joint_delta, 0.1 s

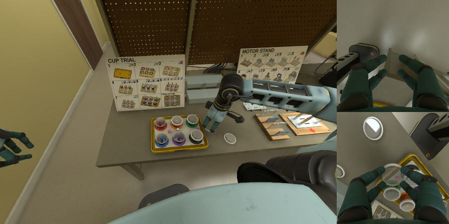R joints 100 87 -108 136 -96 85 106, 332 -300 107, 0 -1 -100, -55 83 -1, 31, tips 19 -23 131, 19 24 131, -19 24 131, -19 -24 131. L joints 75 86 -71 109 -90 94 32, 409 420 161, 0 0 -100, 98 17 0, 24, tips 19 20 131, 19 -20 131, -19 -20 131, -19 20 131. Torso joints 674. Base. Head -18 52. Camera 124 -23 567, 58 -19 -79, -31 -95 0

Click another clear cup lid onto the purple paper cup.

R538358489511542486662485t500508498i500487497m500488497r500513496 L500501500500501499499500m500500500r500500500 B500500500
